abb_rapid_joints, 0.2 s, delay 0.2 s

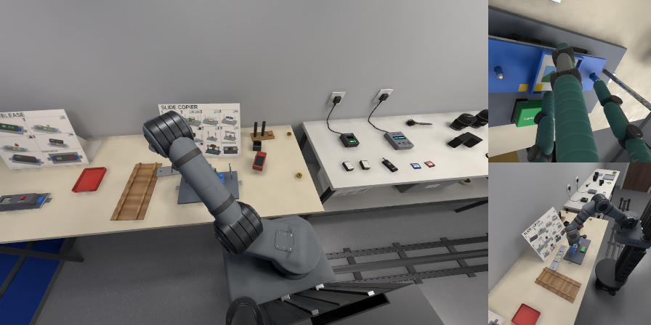R joints -63 33 46 96 -44 65 -25, 473 220 61, -1 -43 -90, 83 -50 23, 63. Torso joints 795. Base. Head -13 54. Camera 12 152 760, 58 -14 -80, -23 -97 0
MoveAbsJ [-63.5,32.6,45.7,95.7,-43.9,65.3,-25.2], vmax, fine, tool0;
g_MoveTo 62.9;
Set_torso [795.2];
Set_base [0.0,0.0,0.0];
Set_head [-13.3,53.6];

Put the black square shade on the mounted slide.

MoveAbsJ [-63.3,32.2,45.1,95.5,-43.9,66.4,-25.9], vmax, fine, tool0;
g_MoveTo 73.7;
